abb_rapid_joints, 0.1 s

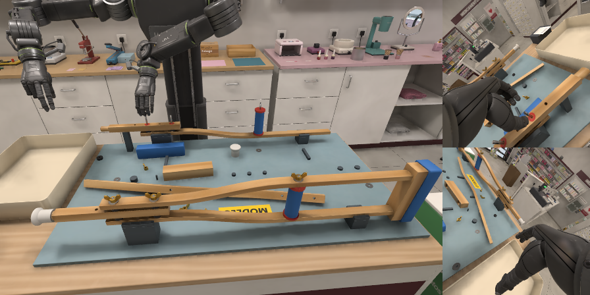R joints 52 86 -60 115 77 -47 12, 474 -358 263, 0 0 -100, 94 34 0, 81, tips 13 -10 103, 20 89 104, 5 89 105, -9 34 57, -18 33 52. L joints 88 -1 -115 111 41 -81 122, 387 -112 180, 1 -7 -100, -100 10 -2, 31, tips 13 -17 105, 18 -61 105, 4 -61 106, -10 -61 103, -23 -63 92. Torso joints 914. Base. Camera 1206 109 551, -83 5 -55, 7 100 -1
T_ROB_R: MoveAbsJ [51.6,85.7,-59.7,115.0,76.8,-47.3,12.0], vmax, fine, tool0;
T_ROB_R: g_MoveTo 80.6;
T_ROB_R: Set_thumb [12.6,-10.4,103.3];
T_ROB_R: Set_index [20.0,88.8,104.4];
T_ROB_R: Set_middle [5.2,89.4,105.4];
T_ROB_R: Set_ring [-8.6,33.6,56.6];
T_ROB_R: Set_little [-17.9,32.8,52.1];
T_ROB_L: MoveAbsJ [88.2,-1.3,-115.2,111.3,41.2,-81.0,121.5], vmax, fine, tool0;
T_ROB_L: g_MoveTo 31.2;
T_ROB_L: Set_thumb [12.8,-17.2,104.5];
T_ROB_L: Set_index [17.7,-61.3,105.0];
T_ROB_L: Set_middle [3.5,-60.7,105.6];
T_ROB_L: Set_ring [-10.5,-61.3,102.6];
T_ROB_L: Set_little [-22.7,-62.9,91.5];
Set_torso [914.1];
Set_base [0.0,0.0,0.0];

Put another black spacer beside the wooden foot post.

T_ROB_R: MoveAbsJ [51.4,85.5,-59.8,114.3,78.7,-46.8,8.7], vmax, fine, tool0;
T_ROB_R: g_MoveTo 75.2;
T_ROB_R: Set_thumb [12.6,-2.4,104.3];
T_ROB_R: Set_index [20.1,80.8,105.4];
T_ROB_R: Set_middle [5.2,81.4,105.4];
T_ROB_R: Set_ring [-8.8,33.3,56.4];
T_ROB_R: Set_little [-17.8,32.7,51.0];
T_ROB_L: MoveAbsJ [89.8,0.7,-116.3,113.5,41.0,-79.2,121.3], vmax, fine, tool0;
T_ROB_L: g_MoveTo 31.4;
T_ROB_L: Set_thumb [12.8,-17.0,104.5];
T_ROB_L: Set_middle [3.6,-60.8,105.6];
T_ROB_L: Set_little [-22.8,-63.0,91.5];
Set_base [0.0,-0.2,0.0];
